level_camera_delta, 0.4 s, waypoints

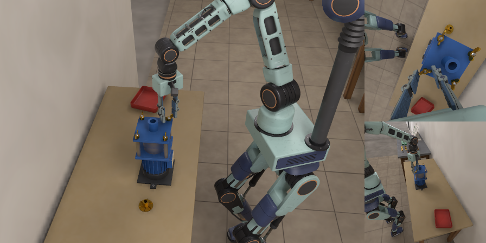R -54 937 1094, 0 100 1, -83 0 -55, 40. Base. Camera 1212, 0 66 75, 100 0 0

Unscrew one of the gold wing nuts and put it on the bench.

R501498500500406498489 B500500500
